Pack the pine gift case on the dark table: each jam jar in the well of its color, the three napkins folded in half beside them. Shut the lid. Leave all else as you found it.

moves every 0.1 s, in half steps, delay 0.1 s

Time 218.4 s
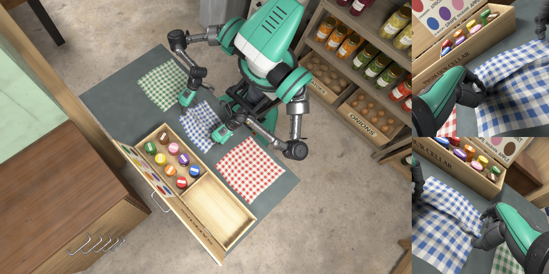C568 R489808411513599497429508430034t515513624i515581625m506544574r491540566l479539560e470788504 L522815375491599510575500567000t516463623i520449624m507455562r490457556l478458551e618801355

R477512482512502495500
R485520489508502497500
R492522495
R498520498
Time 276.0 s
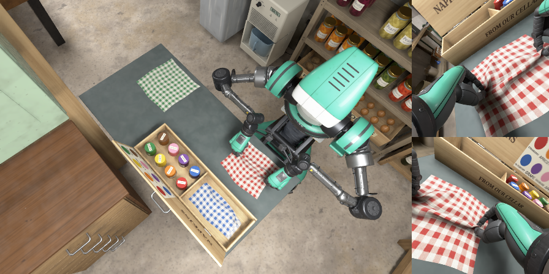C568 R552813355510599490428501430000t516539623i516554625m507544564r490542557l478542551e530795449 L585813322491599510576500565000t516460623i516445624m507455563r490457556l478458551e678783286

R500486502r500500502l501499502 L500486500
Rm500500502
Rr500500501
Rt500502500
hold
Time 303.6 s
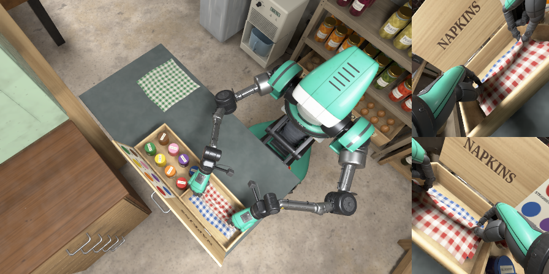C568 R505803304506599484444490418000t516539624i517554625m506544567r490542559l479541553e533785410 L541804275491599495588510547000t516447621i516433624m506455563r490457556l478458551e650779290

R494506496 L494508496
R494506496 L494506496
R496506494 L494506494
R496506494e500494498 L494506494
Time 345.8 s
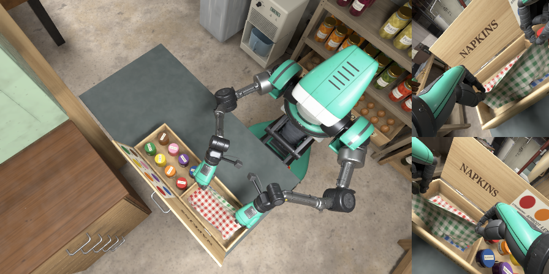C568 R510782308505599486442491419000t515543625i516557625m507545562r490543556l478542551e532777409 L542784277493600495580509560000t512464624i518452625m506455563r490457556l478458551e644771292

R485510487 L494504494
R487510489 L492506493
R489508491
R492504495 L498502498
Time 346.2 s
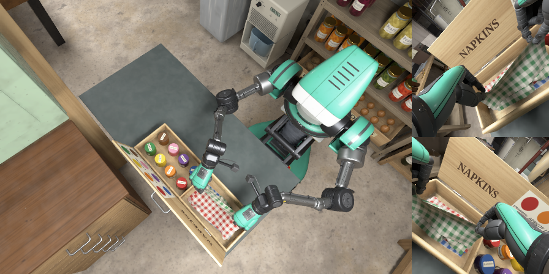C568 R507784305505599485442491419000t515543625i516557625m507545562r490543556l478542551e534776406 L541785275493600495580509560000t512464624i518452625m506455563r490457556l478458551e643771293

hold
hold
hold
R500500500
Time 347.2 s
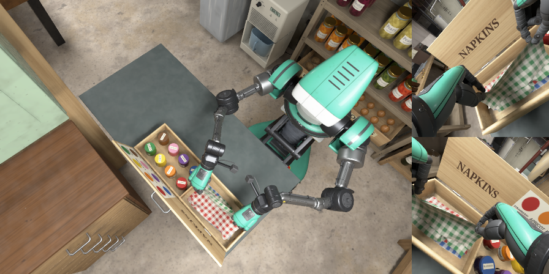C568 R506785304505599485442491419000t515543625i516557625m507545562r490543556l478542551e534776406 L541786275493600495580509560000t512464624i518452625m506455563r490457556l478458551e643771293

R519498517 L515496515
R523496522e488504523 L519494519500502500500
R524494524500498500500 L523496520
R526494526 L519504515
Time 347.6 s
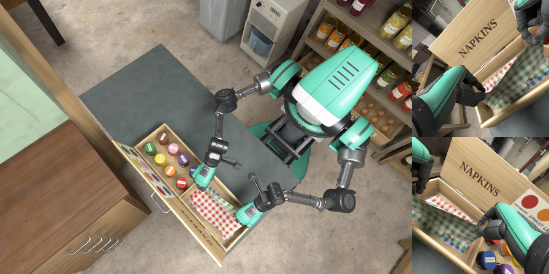C568 R510784307505599485442491419000t515543625i516557625m507545562r490543556l478542551e532778409 L544785278493600495580509559000t512464624i518452625m506455563r490457556l478458551e646772292

R526498524 L511514511
R523508518 L502524500
R513520511 L492528493
R500526500 L487528489498500502500
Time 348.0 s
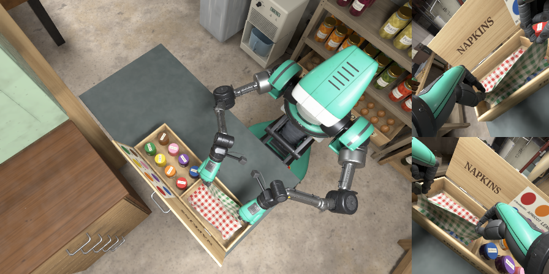C568 R514784312504599485442490419000t515543625i516557625m507545562r490543556l478542551e530780414 L546787280493600495580509559000t512464624i518452625m506455563r490457556l478458551e648774291

R491530491500500502500 L487524489
R487530487498500502500 L487524487498500502500e500504502
R485528487498500502500 L485522485498500504500
R483526485496500502500 L485522485
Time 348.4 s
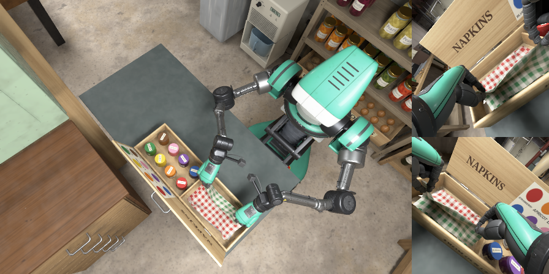C568 R514790311504599485442490419000t515543625i516557625m507545562r490543556l478542551e531783415 L544793278492599494580510559000t512464624i518452625m506455563r490457556l478458551e648776291

R483528485496500502500 L485524485498500504500
R481526483496500502500 L483522485
R483526483496500504500 L485522485498500504500
R483526485 L485520485496500504500
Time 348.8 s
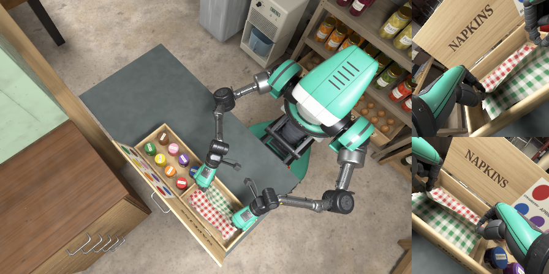C568 R510797308503598482442487419000t515543625i516557625m507545562r490543556l478542551e532785414 L540798274490599492580513559000t512464624i518452625m506455563r490457556l478458551e646778292

R483526485498500504500 L485522485
R481526485496500504500 L483522485498500504500
R483524485 L485520487
R491514491 L493512491498500502500
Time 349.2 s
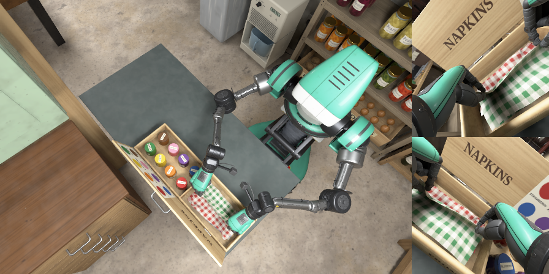C568 R506802304501598480443484419000t515543625i516557625m507545562r490543556l478542551e533787412 L536803271487599491580516558000t512464624i518452625m506455563r490457556l478458551e645780293

R498504498 L498502498
hold
hold
R500498500
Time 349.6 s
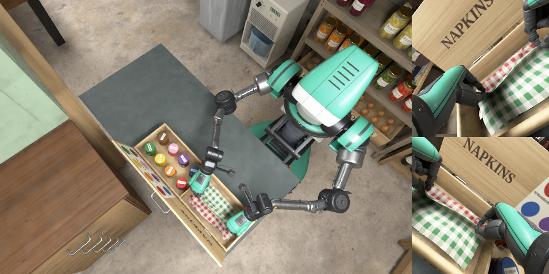C568 R505804303500598480443483420000t515543625i516557625m507545562r490543556l478542551e533788412 L535805269487599490579517558000t512464624i518452625m506455563r490457556l478458551e644781293

R498500498 L500500498
R496502496498500502500 L498502496500500502500
R494504496 L494504496
R494508496 L494506496
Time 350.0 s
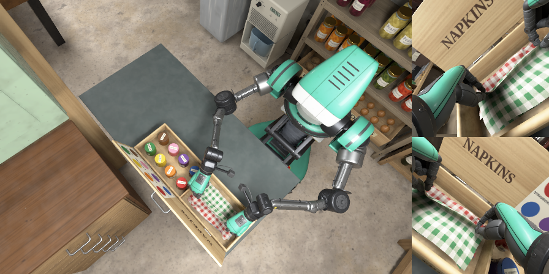C568 R504805302500598479443483420000t515543625i516557625m507545562r490543556l478542551e533788411 L535805269486598490579517558000t512464624i518452625m506455563r490457556l478458551e644781293

R494506496498502502500 L494506496498500502500
R494506496 L494506494
R494506496498500502500 L494504494
R494506494 L494504496500500502500
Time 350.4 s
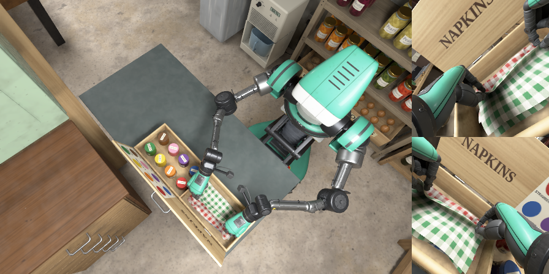C568 R503806301499597478443481420000t515543625i516557625m507545562r490543556l478542551e534789411 L533807268485598489579519558000t512464624i518452625m506455563r490457556l478458551e643782294

R494506494498500500500 L494504496
R494506494498500502500 L496506496498498502500
R494506496498500502500 L496506496498498502500
R494506498 L496504498498500502500
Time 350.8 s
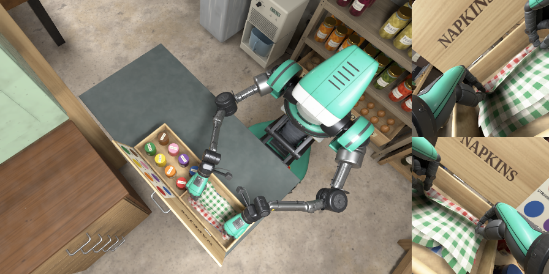C568 R502808300498597477443480420000t515543625i516557625m507545562r490543556l478542551e534789410 L532807267484598489579519558000t512464624i518452625m506455563r490457556l478458551e643782294

R496504498 L496502498
hold
hold
hold
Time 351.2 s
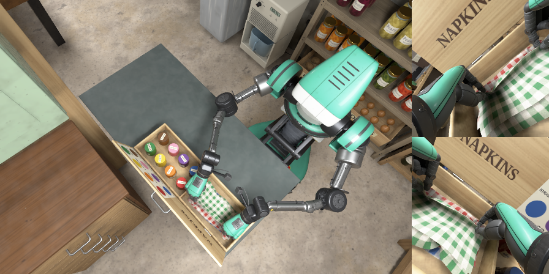C568 R501809299498597476443479421000t515543625i516557625m507545562r490543556l478542551e534790410 L531809266483598487578521558000t512464624i518452625m506455563r490457556l478458551e642782294

hold
hold
R502494504 L502494502
R505490508 L506490506502500498500
R509482515502500498500 L509482515
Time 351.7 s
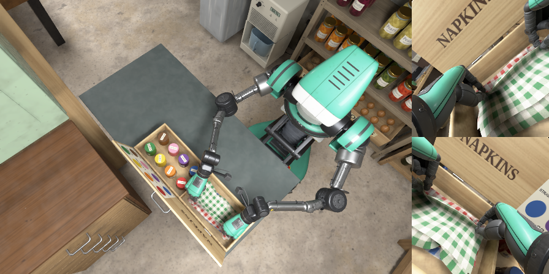C568 R501809299498597476443479421000t515543625i516557625m507545562r490543556l478542551e534790410 L531809266483598487578521558000t512464624i518452625m506455563r490457556l478458551e642782294

R513476519504500496500 L513478519502502496500
R519468521504500496500 L517472523504502496500
R523466524504500496500e489484515 L520468525504500496500e511482491
R522464526504500496500 L524464524502500496500
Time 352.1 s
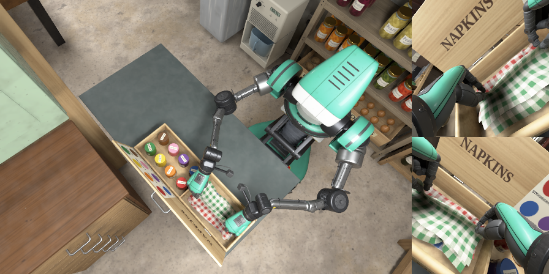C568 R503804303499598478442482420000t515543625i516557625m507545562r490543556l478542551e533788412 L534804270485598490579518558000t512464624i518452625m506455563r490457556l478458551e643781294

R524462524504498498500 L524464524502500494500
R525462522504500496500 L525464522504500494500
R525462522504500496500 L525464522504500496500
R525460522504500496500 L523464522502500496500
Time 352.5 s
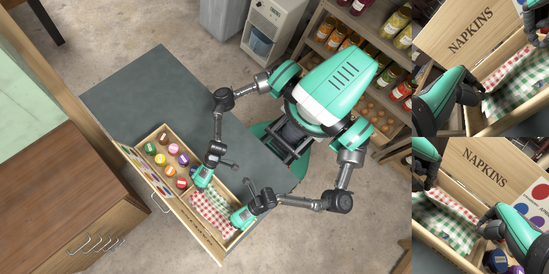C568 R508796308501598481442485420000t515543625i516557625m507545562r490543556l478542551e531785415 L539797275489599492580514559000t512464624i518452625m506455563r490457556l478458551e646777292

R525460522504500496500 L523462524502500496500
R524462524504500498500 L524464524504500496500
R524466524504498498500 L525468522504500496500
R523470520 L521472519502500496500
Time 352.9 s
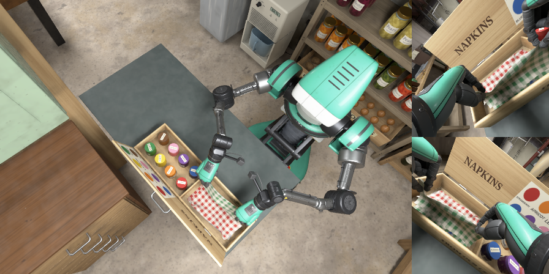C568 R514788313503599484442489420000t515543625i516557625m507545562r490543556l478542551e530783416 L544789280491599494580511559000t512464624i518452625m506455563r489457556l478458551e648775291

R517476517502500498500 L517476517
R511484513 L511484513
R508490507 L508492507
L504496502
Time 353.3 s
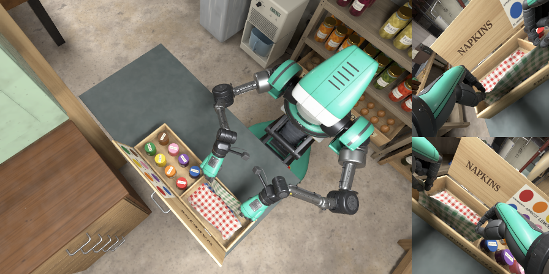C568 R517783317504599485442490419000t515543625i516557625m507545562r490543556l478542551e529781417 L548784283492600495580509559000t512464624i518452625m506455563r490457556l478458551e649773290

R502498500
hold
hold
hold
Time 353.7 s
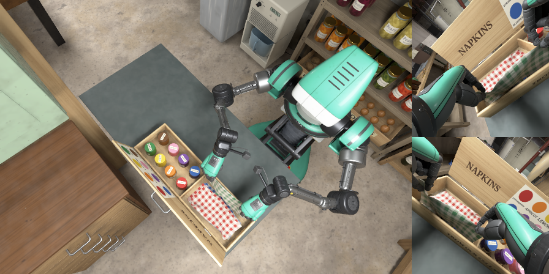C568 R518783317504599485442491419000t515543625i516557625m507545562r490543556l478542551e529781417 L548784284492600495580509559000t512464624i518452625m506455563r490457556l478458551e649773290

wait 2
R502504502 L502504502
R502508502 L502508504500500498500
R504516504 L504516504
R504522504 L502520504
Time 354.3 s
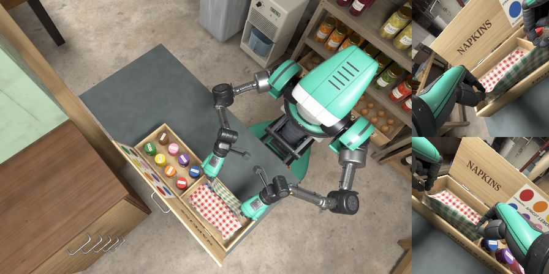C568 R518784317504599485442491419000t515543625i516557625m507545562r490543556l478542551e529781417 L548785284493600495580509559000t512464624i518452625m506455563r490457556l478458551e649773290

R496526498 L496526498
R489528489 L491526489500500502500
R485528485 L485528485498500502500e502506500
R485528485498500502500 L485528483498500502500
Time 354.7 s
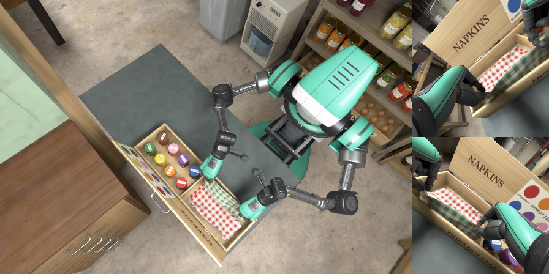C568 R517789317504599485442491419000t515543625i516557625m507545562r490543556l478542551e530784418 L548790284493600495580509559000t512464624i518452625m506455563r490457556l478458551e650776290

R483528485 L483524485498500504500
R483526485496500502500 L483526485498500504500
R481526483496500504500 L483524483498500504500
R481526483496500504500 L483526483498500504500
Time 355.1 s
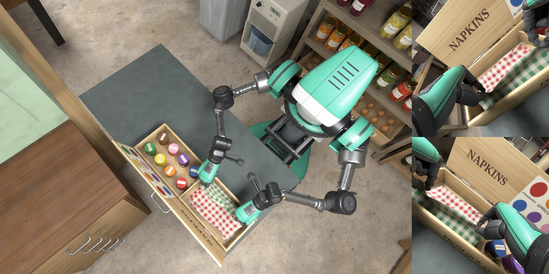C568 R514795313504599484442489419000t515543625i516557625m507545562r490543556l478542551e530786417 L544796280491599493580511559000t512464624i518452625m506455563r489457556l478458551e649777291

R481526483e502504498 L481524483498500504500
R483524485496500504500 L481522483496500504500
R481524485 L481522483496500504500
R481526483496500502500 L481524483498500504500
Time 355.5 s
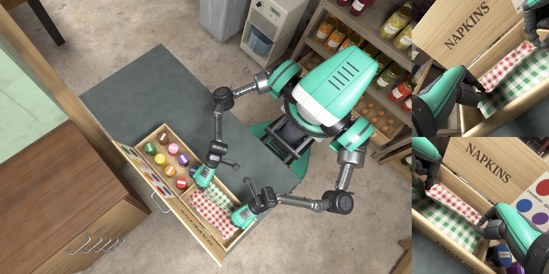C568 R510801309502598481443486419000t515543625i516557625m507545562r490543556l478542551e531788417 L540801276489599492580514559000t512464624i518452625m506455563r490457556l478458551e647780292

R481524481496500502500 L481522483498500504500
R481522483496500504500 L481520483498500504500
R483518485 L483516485498500504500
R487514487 L487512487
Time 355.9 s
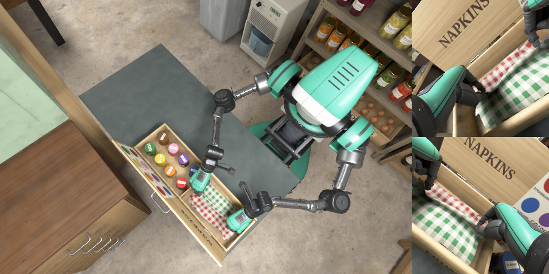C568 R505807305500598479443482420000t515543625i516557625m507545562r490543556l478542551e532790415 L535807272486599490579517558000t512464624i518452625m506455563r489457556l478458551e645782293

R491508491498500502500 L493508491498500502500
R494504496 L496504496
L498502498
hold
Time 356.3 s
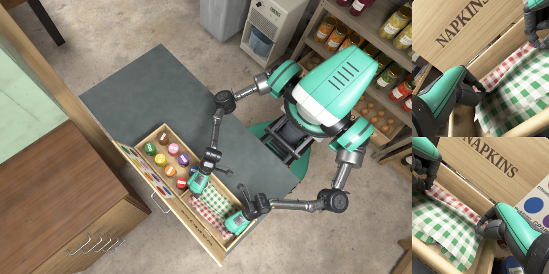C568 R503809303499597478443481420000t515543625i516557625m507545562r490543556l478542551e533790413 L533808270485598489579519558000t512464624i518452625m506455563r490457556l478458551e644783293

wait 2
R500498498t501508497i501493498m500500501r500500501l500500501 L500498498t503491498i500508497m500500501r500500501l500500501
R498498496t500499499i500499499m500498504r500499502l501498504 L498498498t503498499i499499500m500501505r500501502l501502502
R498498496t500490500i499506500m500499506r500498505l501498506 L496498498t503505500i498488501m500501509r500501505l501501505
R498498498t500487500i499508501m500499506r500497508l501498507 L496500498t503507500i497481502m500499508r500502505l501502504
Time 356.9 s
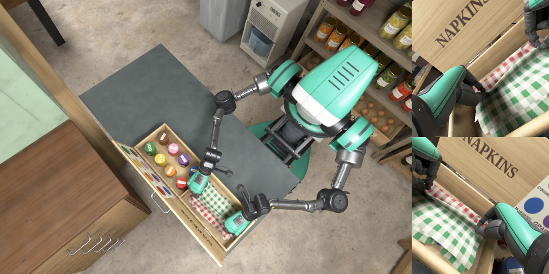C568 R503809302499597478443481420000t515542624i516556625m507545564r490543557l478542552e533790413 L533808269485598489579519558000t512464624i517452625m506455564r490457557l478458552e643783294

R496500498t500487500i499508501m500500504r500498507 L498500498t502507500i498482500m500500506l500501503
R496500496t500493500l500499503 L496498498t500504500i499491499m500501504r500500502
R496498496m499500502r500500502 L494498496i500499499r500500502l500500502
R494498494m499500502 L492498493
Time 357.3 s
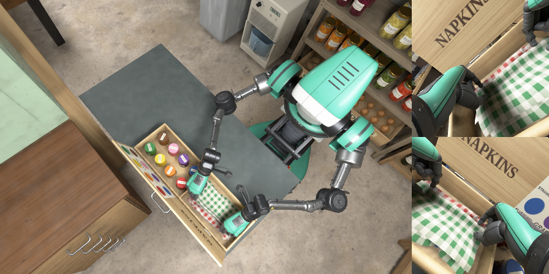C568 R502809302499597478443481420010t515529624i515564625m507544570r490540565l479539559e533790412 L532809269485598489579519558011t515471624i515434625m506456573r490459562l478460556e643782294

R491498491m500500502r500500501 L491498491r500500502
R489498491m500500502 L491496489r500500502l501500502
R489496491m500500502 L491496489r500500502
R491492491m500500502 L491494491
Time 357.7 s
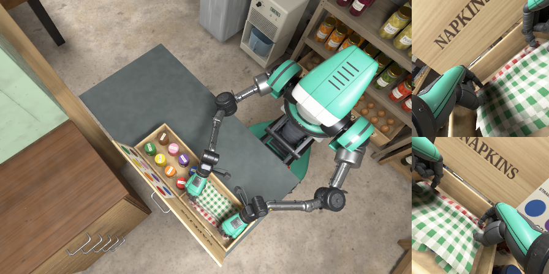C568 R500809300499597478443481420011t515529624i515565625m506544572r490540566l478539559e534789410 L530808267485598489579518558010t515471624i515435625m506457574r490459564l478460558e640782295

R493488491m500500502 L492488493r500501501l500501501
R494484494 L494482496
R498476498 L498476498r500501501
R502468502 L502470500
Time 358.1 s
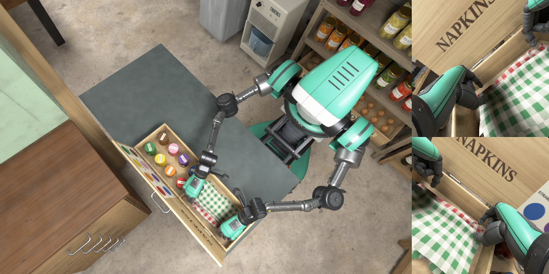C568 R498807298499597478443481420011t515528624i515565625m506543574r490540566l478539559e535787407 L528806265485598489579519558010t515471624i515435625m506457574r490459566l478461559e638780296

R506462506 L506462504e502478496
R509458509 L507456509
R513454513 L513454513
R519454517 L519454517
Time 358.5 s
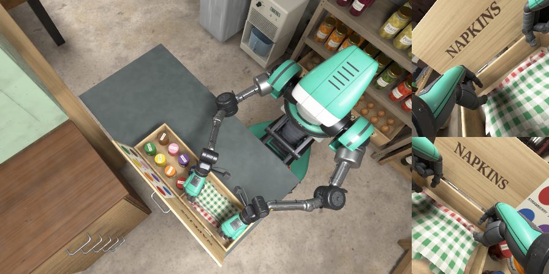C568 R499799299499597478443481420011t515528624i515565625m506543574r490540566l478539559e534784407 L529799266485598489579519558010t515471624i515435625m506457574r490460566l478461560e638776296

R523458522 L523460522
R526464524 L526464524
R524474526e488494523 L526472526
R523482522 L525480522
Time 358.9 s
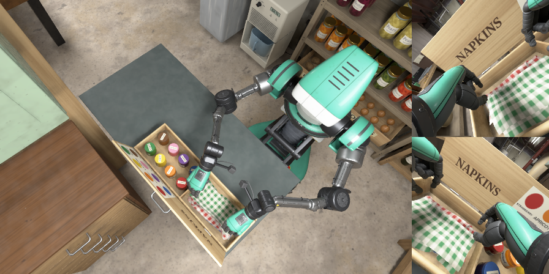C568 R503791302499597477443481420011t515529624i515565625m506543574r490540566l478539559e532782410 L533791270485598489579519558010t515471624i515435625m506457574r490460566l478461560e642774294

R515490513 L513490515
L506496504
hold
hold
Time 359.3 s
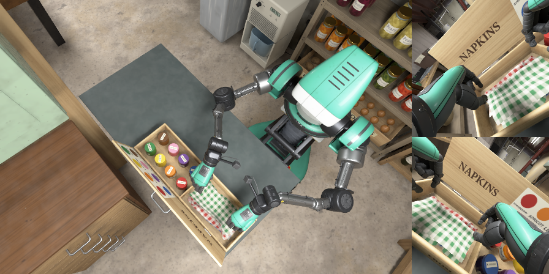C568 R507788306499597478443481420011t515529624i515565625m506543574r490540566l478539559e531782413 L537788273485598489579519558010t515471624i515435625m506457574r490460566l478461560e644774292

hold
Lt500504501i500494501m499500504r500500501
Lt500516503i500481503m499495522r500502512l501501504
Lt500530501i502469501m497473543r499492537l501499526
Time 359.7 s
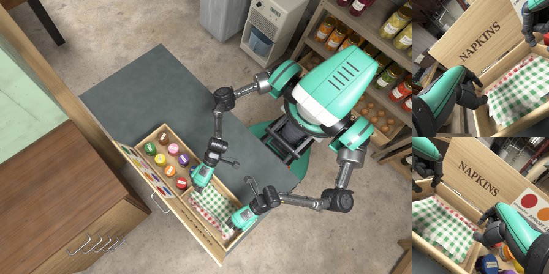C568 R507788306499597478443481420011t515529624i515565625m506543574r490540566l478539559e531782413 L537788273485598489579519558013t515473625i515432626m506457577r490460567l478461560e644774292

Lt500535498i503470498m497448545r496456554l497476546
R500498502 Lt501527496i506477496m497447529r498434542l492441540
Lm501465510r499448520l492437518
Lm501481500r501475501l496460499
